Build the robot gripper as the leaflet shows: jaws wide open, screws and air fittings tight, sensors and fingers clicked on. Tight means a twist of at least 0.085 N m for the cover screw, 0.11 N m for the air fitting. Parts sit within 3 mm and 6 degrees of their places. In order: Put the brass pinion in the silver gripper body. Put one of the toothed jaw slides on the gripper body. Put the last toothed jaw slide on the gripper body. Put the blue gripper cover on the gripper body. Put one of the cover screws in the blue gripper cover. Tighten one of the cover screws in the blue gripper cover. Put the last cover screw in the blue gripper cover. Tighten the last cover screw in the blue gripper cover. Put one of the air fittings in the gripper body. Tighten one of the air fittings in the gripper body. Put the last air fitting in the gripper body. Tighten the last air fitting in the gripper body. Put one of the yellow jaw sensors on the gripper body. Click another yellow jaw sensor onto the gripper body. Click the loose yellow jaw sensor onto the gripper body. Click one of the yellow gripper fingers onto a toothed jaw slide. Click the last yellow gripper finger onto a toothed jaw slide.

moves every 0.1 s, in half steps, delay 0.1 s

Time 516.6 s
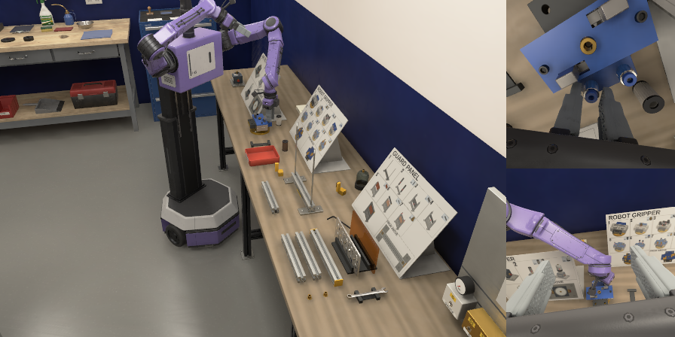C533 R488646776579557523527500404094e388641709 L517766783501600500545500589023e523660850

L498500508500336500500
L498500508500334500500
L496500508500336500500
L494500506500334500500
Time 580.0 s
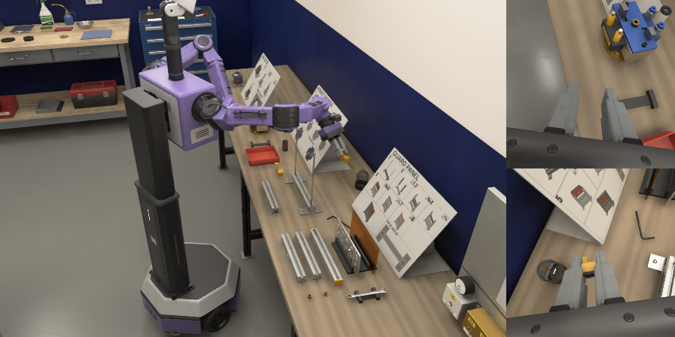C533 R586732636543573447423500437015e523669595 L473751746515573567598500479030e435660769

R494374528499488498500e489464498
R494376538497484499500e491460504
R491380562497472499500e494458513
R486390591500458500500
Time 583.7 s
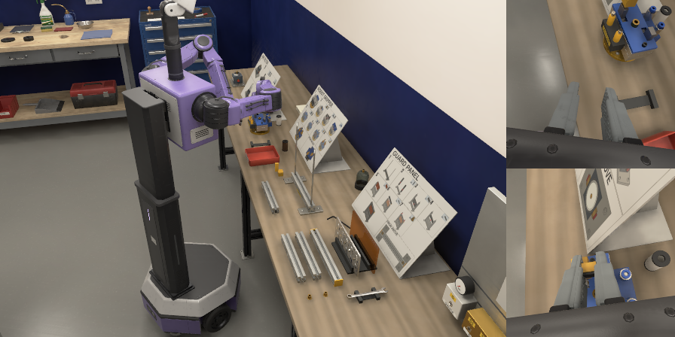C533 R501751796487573567598500519015e513690678 L473751746515573567598500479030e435660769

R498502497501498502500
hold
R498504497
R499506498
R499508498
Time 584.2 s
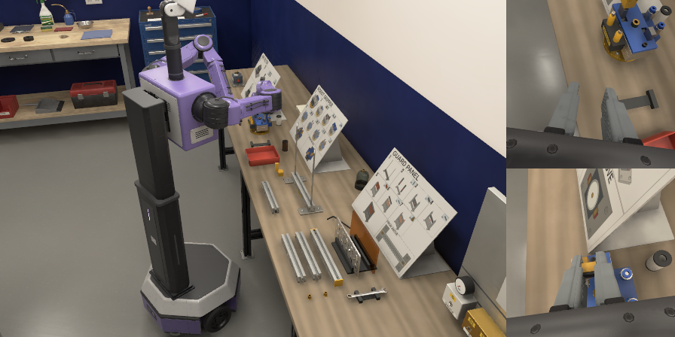C533 R501751796486573567598500520015e513691677 L473751746515573567598500479030e435660769

R500510500
R500512500
R500514500
R500514500
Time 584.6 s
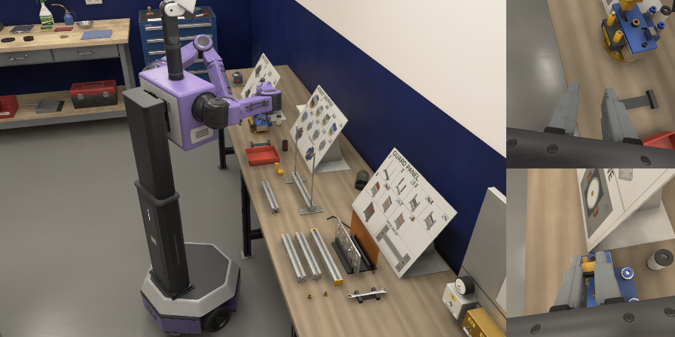C533 R501752796486573567598500520015e513692677 L473751746515573567598500479030e435660769

R500514500
R500496500
R500490500
hold
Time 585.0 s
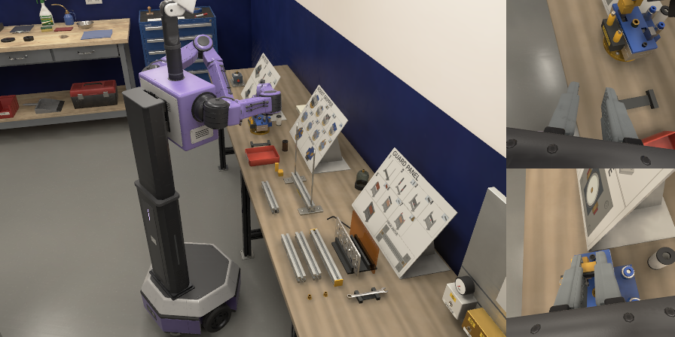C533 R501754795486573567598500520015e513692677 L473751746515573567598500479030e435660769

hold
hold
hold
R500498500
R500496500
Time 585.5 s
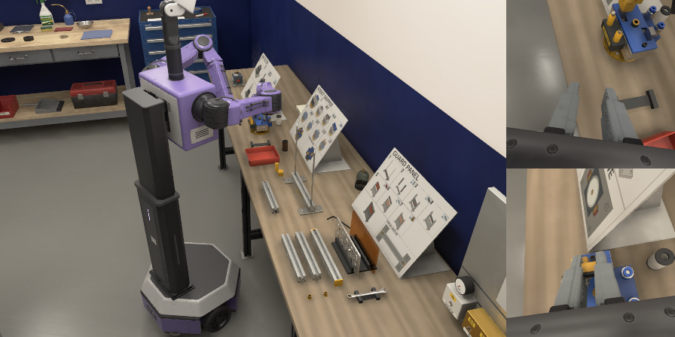C533 R501753795486573567598500520015e513692677 L473751746515573567598500479030e435660769

R499496498
hold
hold
R500502500
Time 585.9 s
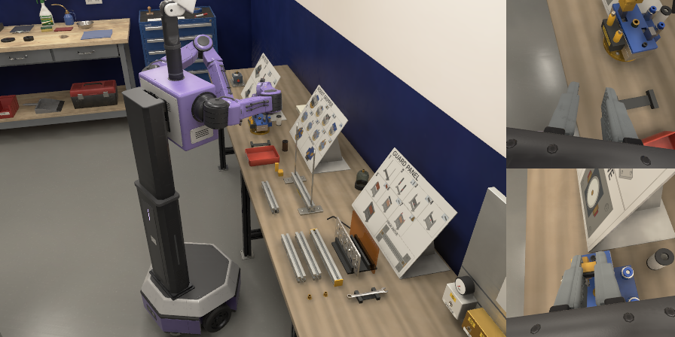C533 R501752795486573567598500520015e513691677 L473751746515573567598500479030e435660769

R500504500
R500508500
R498510501
R499512498
R499512498
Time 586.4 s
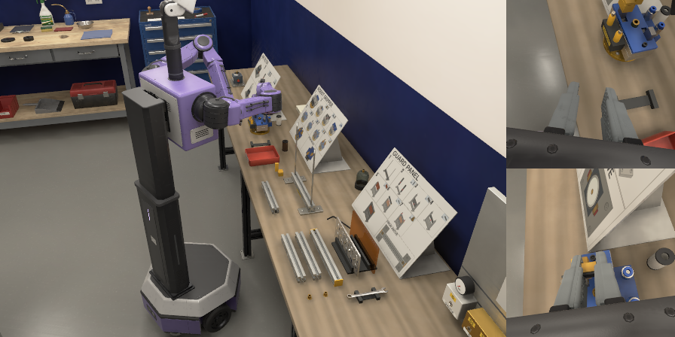C533 R501753795486573567598500520015e513692677 L473751746515573567598500479030e435660769

R500512500
R500510500
hold
hold
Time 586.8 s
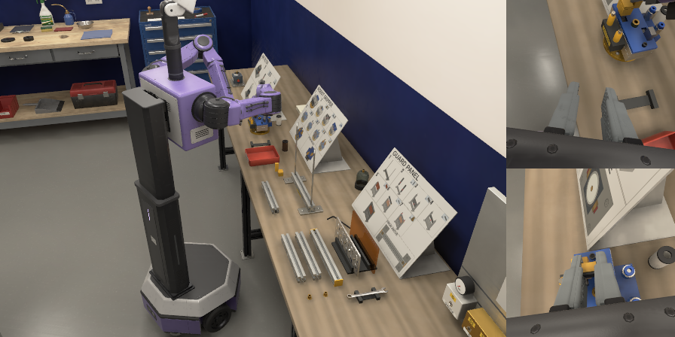C533 R501755795486573567598500520015e513693677 L473751746515573567598500479030e435660769

hold
hold
R500508500
R500516500
R498522501
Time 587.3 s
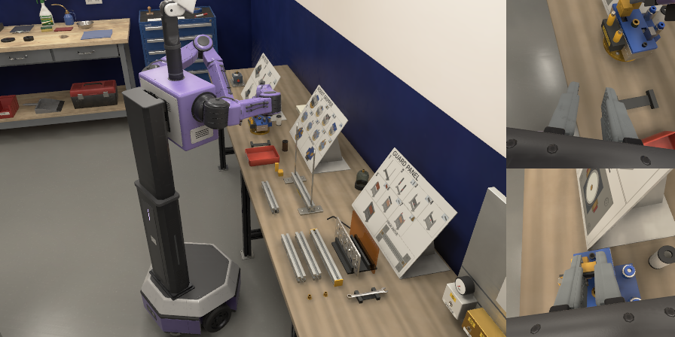C533 R501756795486573567598500520015e512693677 L473751746515573567598500479030e435660769

R500524500
R498526501
hold
hold
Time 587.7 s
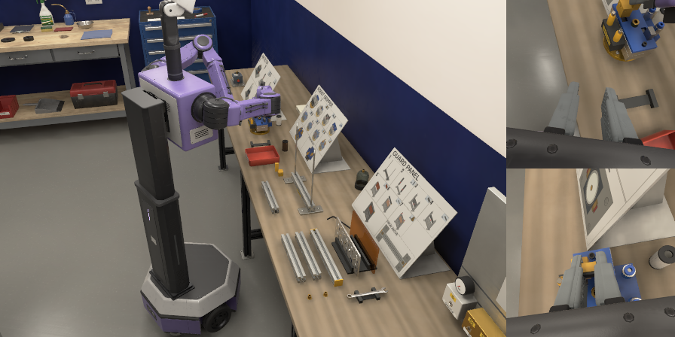C533 R501756795486572568598500520015e512695677 L473750745515573567598500479030e435660769

R498522501
R498510501
R498498501
R498494501
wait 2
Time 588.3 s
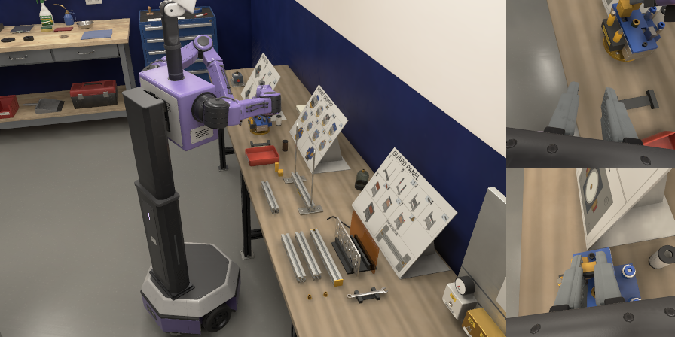C533 R501756795486573567598500520015e512694678 L473751746515573567598500479030e435660769

hold
hold
hold
R500500500
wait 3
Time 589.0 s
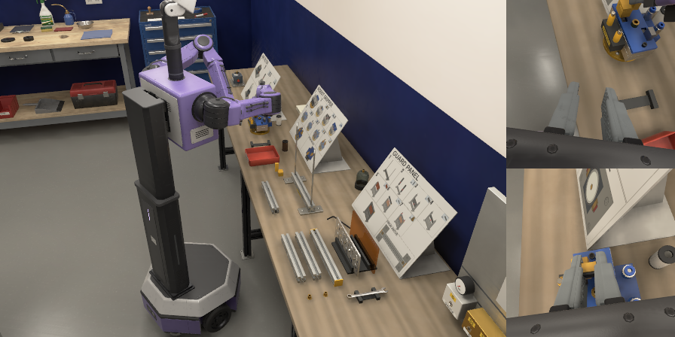C533 R501756795486573567598500520015e512694678 L473750746515573567598500479030e435660769

hold
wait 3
R500500500500500500510
hold
hold
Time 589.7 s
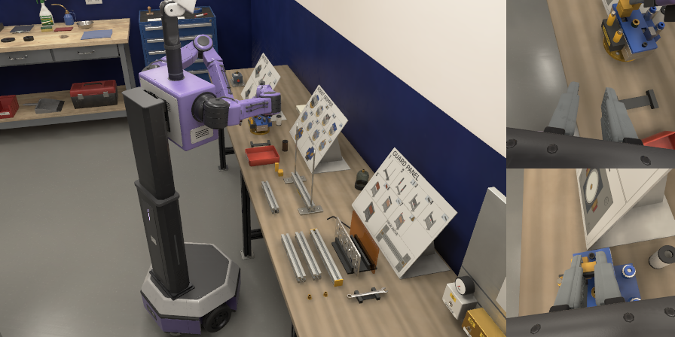C533 R501756795486573567598500520021e512694678 L473751746515573567598500479030e435660769

R499500498
R499492498 L500492500
R499466498 L502468496500506500500
R501438490 L507436493498514501500
R503424455497498499500 L517410482494534502500
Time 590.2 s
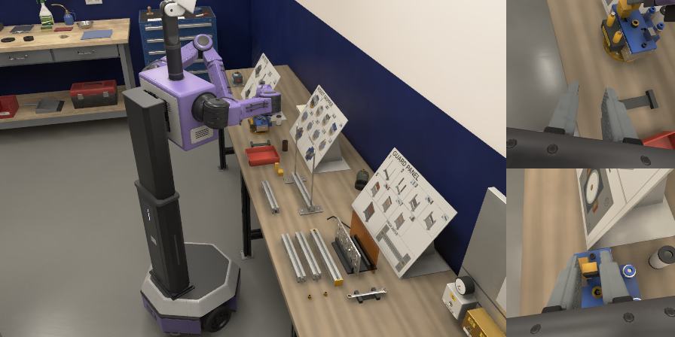C533 R501756795486573567598500520025e513693677 L473750746515573567598500479030e435659769

R513422415497496499503 L527396472492554503500
R540420390 L536396460491572504500
R569414384 L541400453490582507500
R589410392500500500500 L543408450491588508500
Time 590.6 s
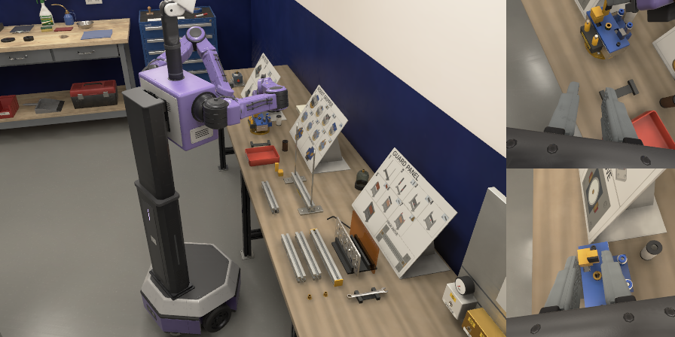C533 R503743786486573566598500521028e521684668 L477735742529576559590500456030e427650773

R594414406501502502500 L542412448491592508500
R583426426 L541418449491592508500
R564442445 L542422448493594507500
R540464466 L547430447494594506500
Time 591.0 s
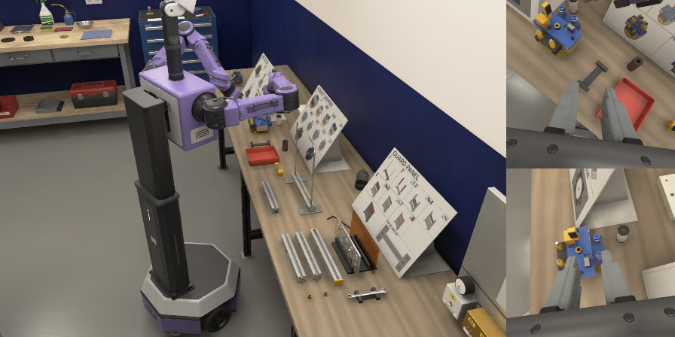C533 R517730771487573567598500520028e529678651 L483721734548580536560501420030e414647780

L553440446497594502500
L564460445499592496500
L576482445500590486500
R502500499500502500500 L593520445497584471500
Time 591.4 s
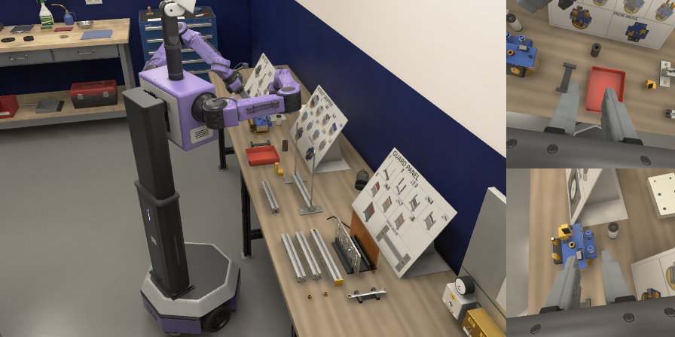C533 R522726767486573567598500520028e530676647 L491711726557582508514500401030e407649785

L599556444492574459500
L582588439489558455500
L554606433486542454500
L518610426484526458500
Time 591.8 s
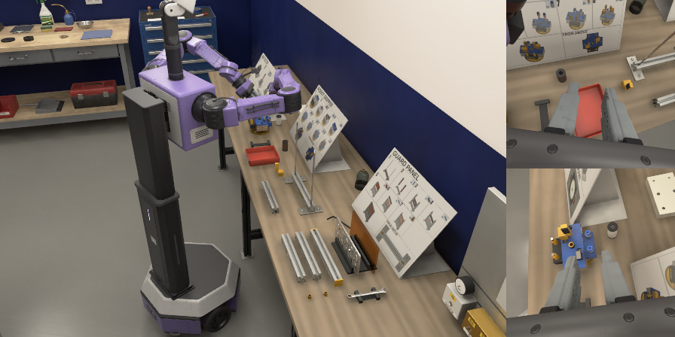C533 R522726767487573567598500519028e530676646 L505717718568571481473500404030e412662788

L491610422485514462500
L466606417485506467500
L451602415486498468500
L440602410488490472500
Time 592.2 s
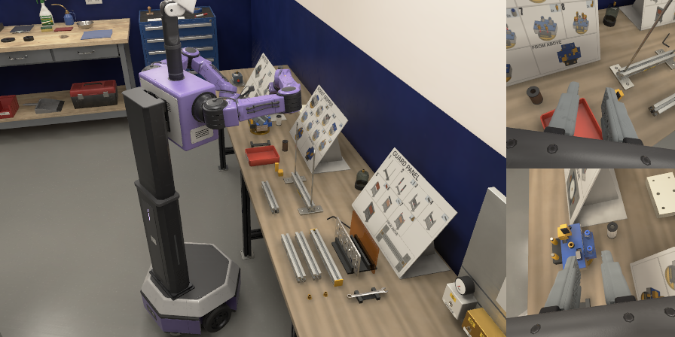C533 R522726767487573567598500519028e530676646 L507733707578554469462501407030e415684789

L438600407488484474500e490680445
L450598403491474479500e505670420
L475590404494466487500e526650394
L521570412499460498500e561610375
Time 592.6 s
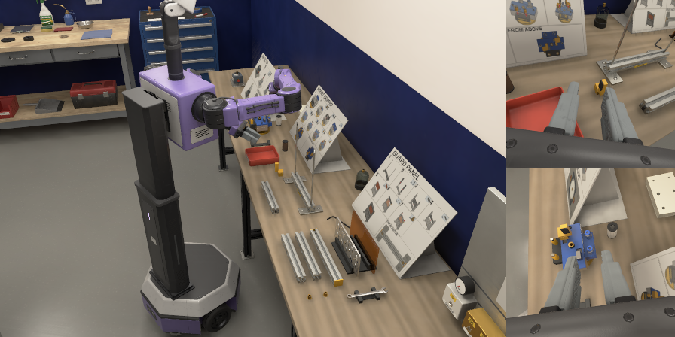C533 R522726767487573567598500519028e530676646 L500747695585543470467500406030e415711783

L568548426502456513500e585570364
L609522444502454525500
L626508462502456532500
L616504476501464531500
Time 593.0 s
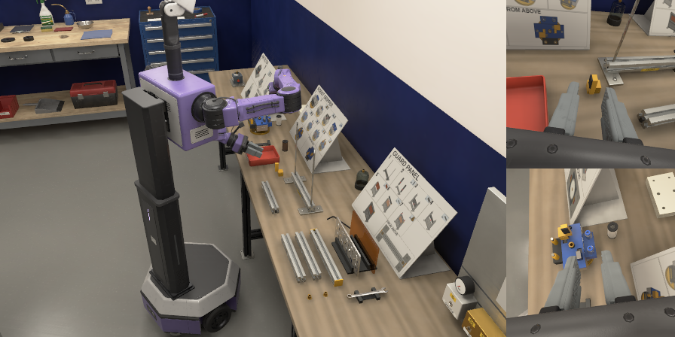C533 R522726767487573567598500519028e530676646 L506758681590544491490500400030e426725764

L591506485501472526500
L555504492
L528502496
hold
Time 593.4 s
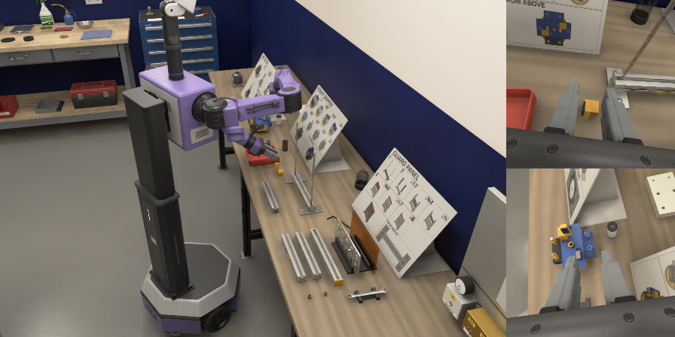C533 R522726766487573567598500519028e530676646 L521759678583555505506500400030e436723749

hold
hold
hold
L503520501
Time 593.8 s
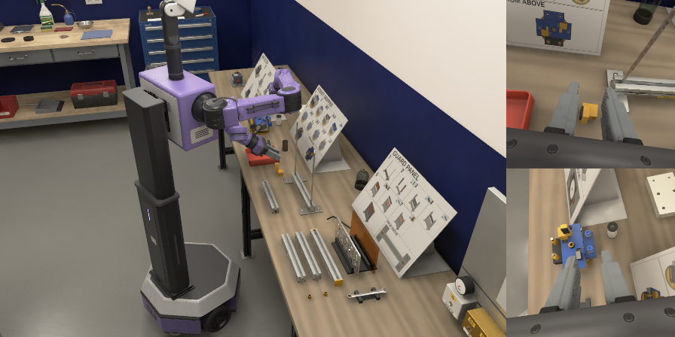C533 R522726767487573567598500519028e530676646 L523760678582557507509500400030e437723747

L504542502
L504560502
L503564501
L500554500
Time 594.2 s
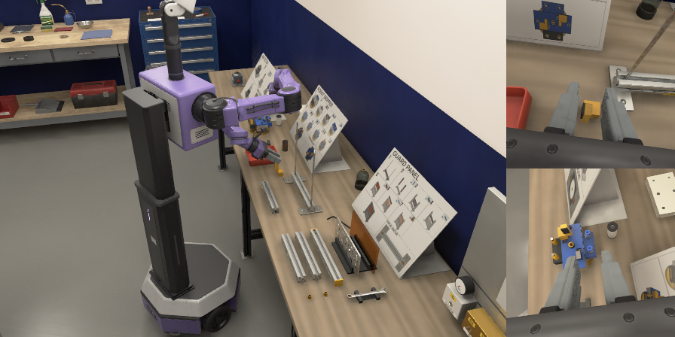C533 R522726767487573567598500519028e530676646 L523764678582557507508500400030e436724746

L500542500
L499524498498500501500
L500512500
hold
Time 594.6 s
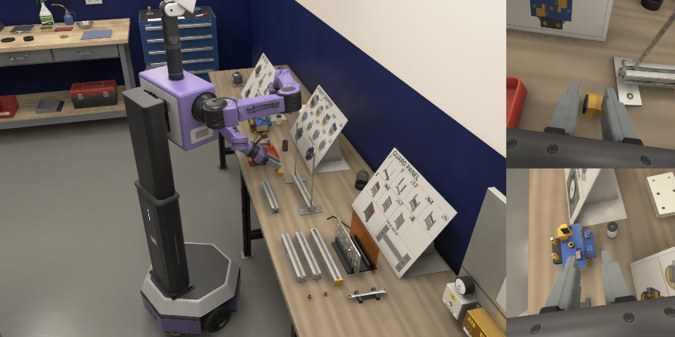C533 R522726767487573567598500519028e530676646 L524772678582557507509500400030e435727745

hold
hold
L500500500500500500470
hold
hold
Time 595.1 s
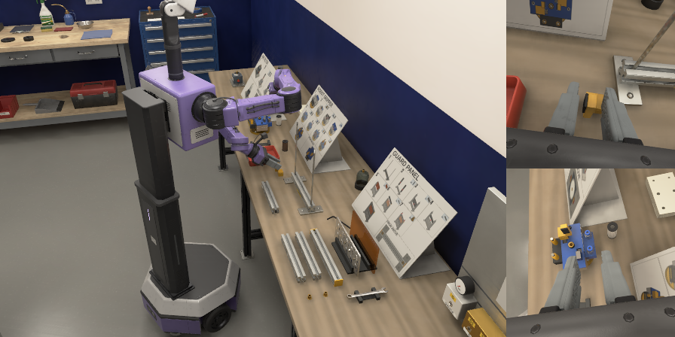C533 R522726767487573567598500519028e530676646 L524772678582557507509499400018e435727745

hold
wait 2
R500486500 L499472503
R500472500 L497444507
R500462500 L491422530500498500500e504474543
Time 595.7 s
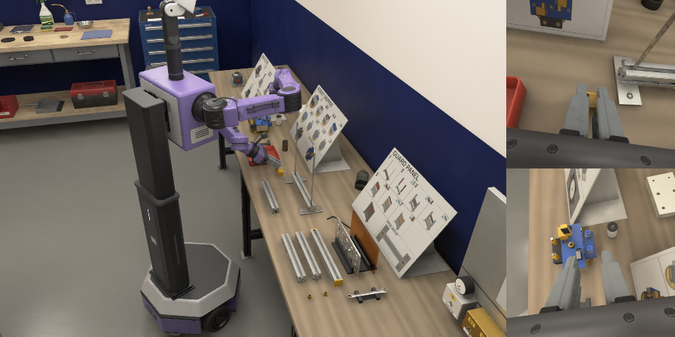C533 R522725767487573567598500519028e530676646 L524771678582557507509499400012e435727745

R498464501 L483418557e493472565
R498474501 L472426595
R498486501 L464436627500496500500
L459450652
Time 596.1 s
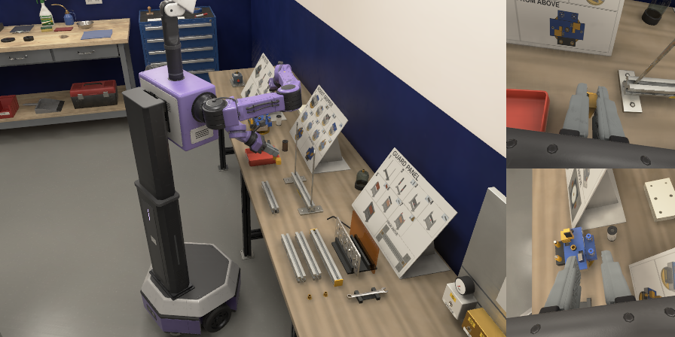C533 R522720766487573567598500519028e530674646 L521759687581558507509499400012e434723753

L457458663502494499500
L457462666502494499500
L458462667502494499500e392466608
L460462668500494500500e386464595
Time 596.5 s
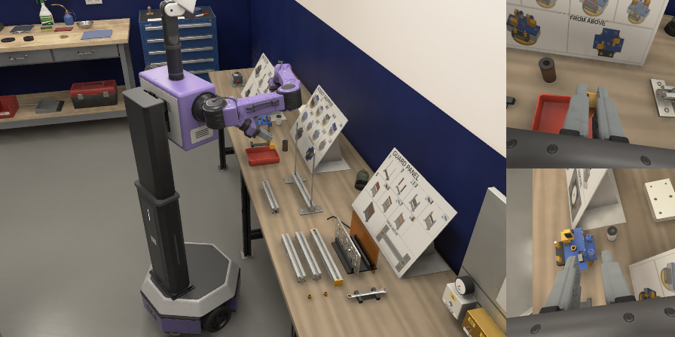C533 R522720767487573567598500519028e530674646 L514752711581557509512500401012e423718772

L464460670500494500500e380458587
L470460671500494500500e381454574
L474460671500494500500
L480458669500494500500
